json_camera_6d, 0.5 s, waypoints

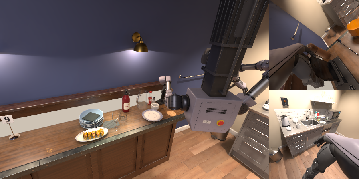R 965 2 1282, 14 64 76, 89 26 -37, 96, tips 15 -12 123, 26 105 124, 5 106 125, -16 106 122, -40 102 103. L 378 19 1704, -17 75 64, -83 24 -50, 51, tips 15 0 124, 24 -86 126, 5 -45 63, -12 -43 55, -28 -41 51. Base. Camera 864, 5 -91 -41
{"right": {"position": [0.965, 0.002, 1.282], "rotation": [0.433, -0.728, 0.532, 0.891, 0.257, -0.374], "gripper": 0.096, "thumb": [0.015, -0.012, 0.123], "index": [0.026, 0.105, 0.124], "middle": [0.005, 0.106, 0.125], "ring": [-0.016, 0.106, 0.122], "little": [-0.040, 0.102, 0.103]}, "left": {"position": [0.378, 0.019, 1.704], "rotation": [0.532, 0.612, -0.584, -0.830, 0.240, -0.504], "gripper": 0.051, "thumb": [0.015, 0.000, 0.124], "index": [0.024, -0.086, 0.126], "middle": [0.005, -0.045, 0.063], "ring": [-0.012, -0.043, 0.055], "little": [-0.028, -0.041, 0.051]}, "base": [0.000, 0.000, 0.000]}

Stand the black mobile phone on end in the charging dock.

{"right": {"position": [0.965, 0.001, 1.282], "rotation": [0.433, -0.728, 0.532, 0.891, 0.257, -0.374], "gripper": 0.096, "thumb": [0.015, -0.012, 0.123], "index": [0.026, 0.105, 0.124], "middle": [0.005, 0.106, 0.125], "ring": [-0.016, 0.106, 0.122], "little": [-0.040, 0.102, 0.103]}, "left": {"position": [0.377, 0.019, 1.704], "rotation": [0.533, 0.611, -0.585, -0.829, 0.240, -0.505], "gripper": 0.062, "thumb": [0.015, 0.008, 0.124], "index": [0.025, -0.097, 0.126], "middle": [0.005, -0.044, 0.067], "ring": [-0.012, -0.042, 0.059], "little": [-0.028, -0.039, 0.054]}, "base": [0.000, 0.000, 0.000]}
